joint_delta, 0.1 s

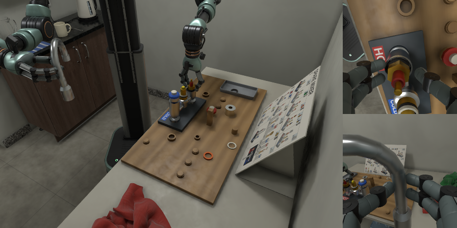R joints 30 3 73 81 -85 14, 605 -31 367, 14 97 -17, 99 -15 0, 13, tips 0 -15 144, 12 15 145, -12 14 145. L joints -25 43 116 38 -85 -115, 303 383 118, 0 0 -100, 68 73 0, 41, tips 0 30 145, 12 -28 146, -12 -28 146. Torso joints 930. Base. Camera 1230 348 717, -77 -5 -64, -4 100 -3

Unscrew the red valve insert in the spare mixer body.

R500500500500500502487t500531482i500471485m500470484 L501499499500499509499t500499500i500501500m500501500 B500500500
